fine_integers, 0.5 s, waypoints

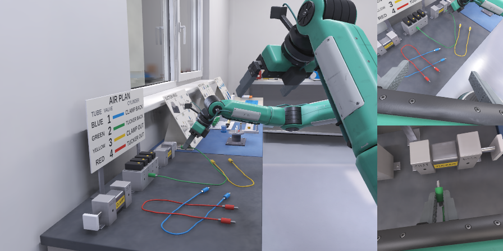R 838 -200 82, 56 7 -83, 12 -99 -1, 13. L 498 251 364, 50 -57 -65, -77 -63 -4, 110. Camera 451 945 430, 30 -93 -21, -95 -31 -1
83850,-20005,8210,-29562,-1722,-9108,1254,49800,25113,36427,23319,-11290,10987,11000

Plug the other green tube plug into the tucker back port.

86528,-26377,4661,-29710,-1065,-9121,0,49806,25049,36449,23324,-11301,10995,11000
